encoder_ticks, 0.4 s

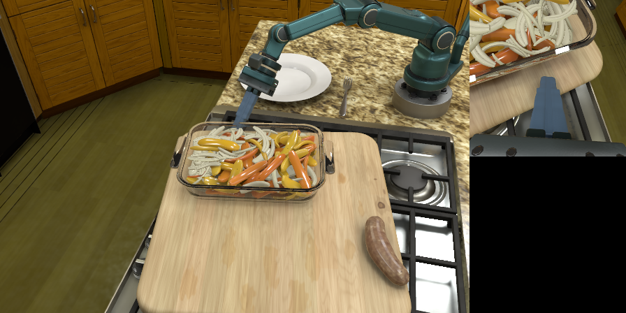R joints -57 60 42 28 44 124, 251 470 85, 3 66 -75, 99 10 13, 0. Camera -355 1139 770, 52 -56 -65, -76 -65 -5
1395,2728,2527,2371,2551,3460,0

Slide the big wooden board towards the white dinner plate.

1415,2573,2746,2478,2654,3192,0
